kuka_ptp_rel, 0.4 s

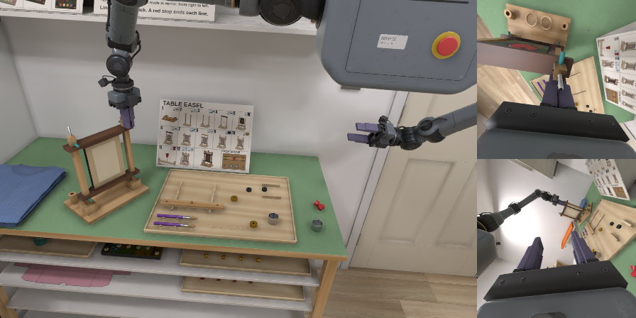R joints 35 47 -91 85 -5 61 -89, 324 -70 1106, -13 99 10, 48 15 -86, 56. L joints 32 96 -74 77 -50 14 -45, 232 726 1104, 0 0 -100, 86 -52 0, 7. Torso joints 786. Base. Camera -726 264 1593, 85 6 -52, 10 -99 5

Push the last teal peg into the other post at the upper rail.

L: PTP_REL {A1 -0.01, A2 -0.05, A3 0.01, A4 -0.04, A5 -0.02, A6 0.01, A7 0.00}
L: GRIP(21.8)
